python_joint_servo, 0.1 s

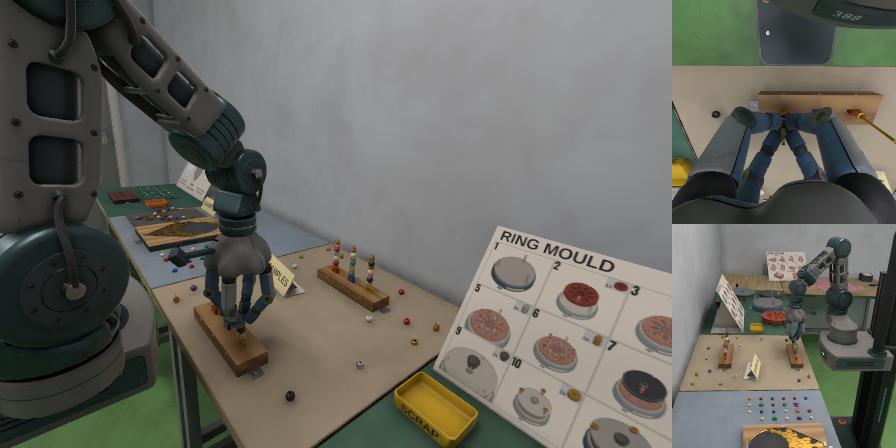R joints 91 -111 1 137 0 42 -25, 299 -76 94, 0 0 -100, 70 71 0, 14, tips 0 -17 157, 16 0 158, 0 16 158, -17 0 158. Torso joints 572. Base. Camera 79 -560 442, 64 71 -31, 76 -65 7
arm.servo_j([1.591, -1.943, 0.015, 2.398, -0.005, 0.725, -0.435])
arm.gripper.move(0.014)
arm.move_thumb(0.000, -0.017, 0.157)
arm.move_index(0.016, 0.000, 0.158)
arm.move_middle(0.000, 0.016, 0.158)
arm.move_ring(-0.017, 0.000, 0.158)
torso.move(0.572)
base.move(0.000, 0.000, 0.000)

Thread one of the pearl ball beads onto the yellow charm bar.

arm.servo_j([1.590, -1.942, -0.021, 2.386, -0.006, 0.774, -0.434])
arm.gripper.move(0.033)
arm.move_thumb(0.000, -0.030, 0.157)
arm.move_index(0.029, 0.000, 0.158)
arm.move_middle(0.000, 0.030, 0.158)
arm.move_ring(-0.031, 0.000, 0.158)
